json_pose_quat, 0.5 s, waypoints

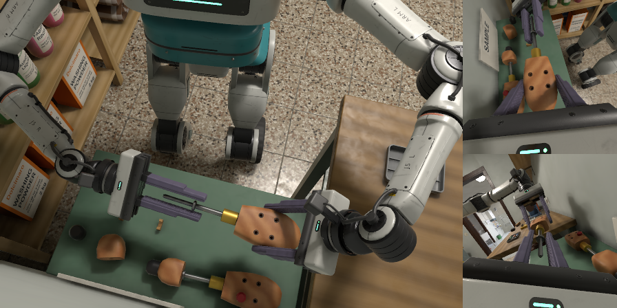R 500 45 147, 20 98 0, 82 -17 -54, 30. L 529 182 145, -13 -57 -81, -98 20 1, 73. Base. Camera 689 103 907, -37 0 -93, -10 99 4
{"right": {"position": [0.500, 0.045, 0.147], "rotation": [0.584, -0.652, -0.272, -0.400], "gripper": 0.030}, "left": {"position": [0.529, 0.182, 0.145], "rotation": [0.240, 0.601, -0.738, 0.190], "gripper": 0.073}, "base": [0.000, 0.000, 0.000]}

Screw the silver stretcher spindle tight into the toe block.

{"right": {"position": [0.501, 0.045, 0.147], "rotation": [0.468, -0.569, -0.421, -0.529]}, "left": {"position": [0.529, 0.182, 0.146], "rotation": [0.236, 0.601, -0.739, 0.193], "gripper": 0.063}}
